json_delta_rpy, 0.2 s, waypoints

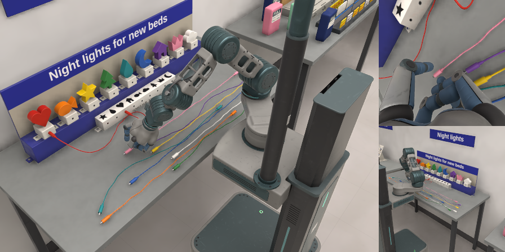R 436 305 37, 47 16 -87, -88 2 -47, 18, tips 0 -39 158, -16 0 127, 0 -2 144, 22 0 96. Base. Camera -391 924 1056, 49 -56 -67, -75 -66 0

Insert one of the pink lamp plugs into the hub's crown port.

{"arm": {"position": {"x": 3.1, "y": 4.2, "z": -21.1}, "rotation": {"roll": 0.2, "pitch": 0.1, "yaw": 0.3}, "grip": 0.02, "thumb": {"thumb_x": 0.0, "thumb_y": 0.1, "thumb_z": 0.0}, "index": {"index_x": -0.8, "index_y": 0.0, "index_z": 0.3}, "middle": {"middle_x": 0.0, "middle_y": -9.0, "middle_z": -7.9}, "ring": {"ring_x": 1.1, "ring_y": 0.0, "ring_z": 2.5}}}
